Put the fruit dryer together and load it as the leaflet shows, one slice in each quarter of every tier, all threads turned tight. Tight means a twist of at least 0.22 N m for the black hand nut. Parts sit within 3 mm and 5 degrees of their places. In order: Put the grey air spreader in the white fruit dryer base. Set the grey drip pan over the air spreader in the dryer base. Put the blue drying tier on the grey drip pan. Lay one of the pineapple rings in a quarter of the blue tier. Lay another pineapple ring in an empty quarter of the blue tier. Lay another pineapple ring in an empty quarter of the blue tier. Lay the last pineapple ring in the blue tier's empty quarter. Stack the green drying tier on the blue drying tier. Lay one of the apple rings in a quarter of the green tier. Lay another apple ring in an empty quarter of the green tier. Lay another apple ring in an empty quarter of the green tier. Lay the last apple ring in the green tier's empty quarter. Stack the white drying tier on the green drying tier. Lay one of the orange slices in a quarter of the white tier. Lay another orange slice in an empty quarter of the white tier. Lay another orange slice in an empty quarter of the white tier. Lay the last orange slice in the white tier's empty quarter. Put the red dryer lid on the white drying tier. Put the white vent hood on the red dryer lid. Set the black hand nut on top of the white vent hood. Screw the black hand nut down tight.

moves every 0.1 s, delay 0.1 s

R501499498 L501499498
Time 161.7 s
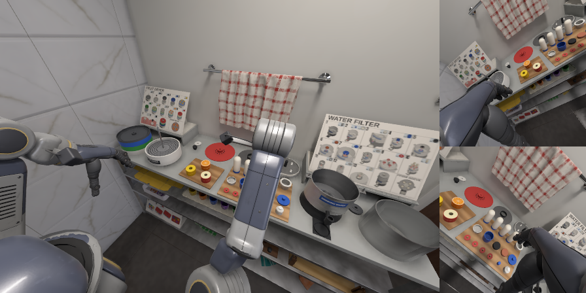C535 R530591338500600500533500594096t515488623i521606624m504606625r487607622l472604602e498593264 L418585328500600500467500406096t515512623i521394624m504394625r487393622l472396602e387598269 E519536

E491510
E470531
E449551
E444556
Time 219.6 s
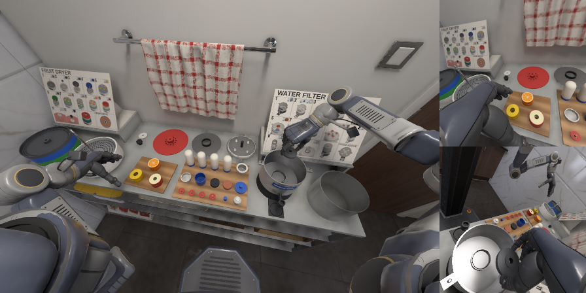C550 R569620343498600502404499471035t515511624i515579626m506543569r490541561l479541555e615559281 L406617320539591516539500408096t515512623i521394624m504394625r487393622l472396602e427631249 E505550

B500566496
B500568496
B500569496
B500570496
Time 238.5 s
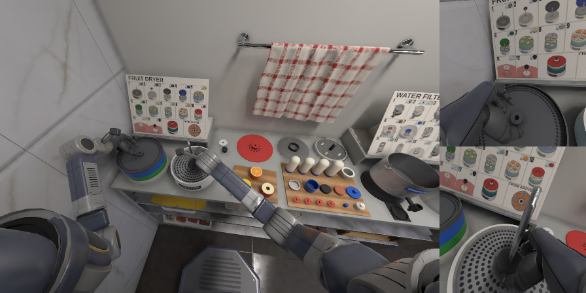C550 R467653352458591504511501599034t516513625i516580625m506544564r490542557l478541552e545624273 L401636360539591516537500407027t515483625i515424625m506457574r490460566l479461560e415625262 E505550

hold
Rt501506500i500495500 L500506500
Rt500502500i500498500 L500512501
Rt500499500i500501500 L501514500
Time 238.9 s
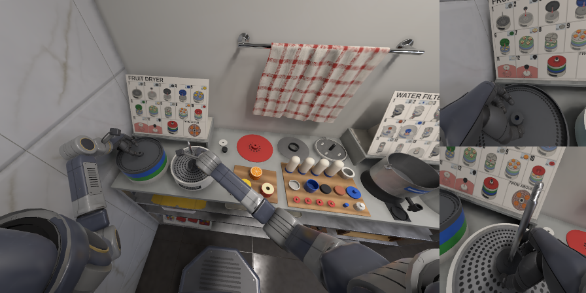C550 R467653352458591504511501599034t516513625i515580625m506544564r490542557l478541552e545624273 L401637360539591516537500407027t515483625i515424625m506457574r490460566l479461560e415625262 E505550

Rt500498500i500502500 L501513499
Rt500497500i500503500 L501512499
Rt500496500i500504500 L501510499
Rt499492500i500508500m500499504r500499504l500499502 L501506499
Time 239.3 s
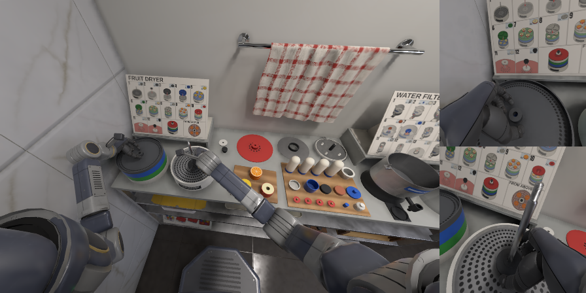C550 R467653351458591504511501599038t516510625i515583625m506544564r490542557l478541552e545624273 L401644360539591516537500407027t515483625i515424625m506457574r490460566l479461560e417626261 E505550

Rm500499507l501498505
Rm500499507
Rm500500506r500500502l500500503 Lt499494500i500504500
Rr500500502l500500502 Lt499487500i500512500
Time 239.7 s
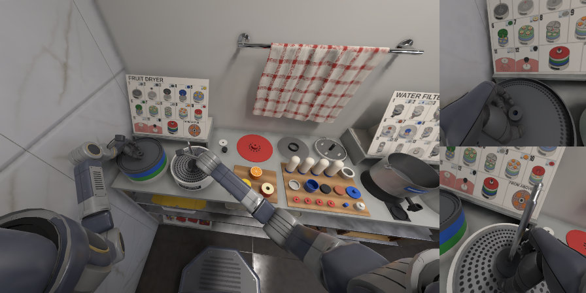C550 R467653352458591504511501599048t515503625i515590625m506543570r490541561l479540556e545624273 L400645361539591516537500407027t516483625i515424625m506457574r490460566l479461560e417626261 E505550

Rr500500502l500500502
Rr500500502 Lt499496499i500502500
Rr500500502 Lt499494498i501506498m500500499r500500498l500500499
Lt500488496i502512496m500500497r500500497l501500497
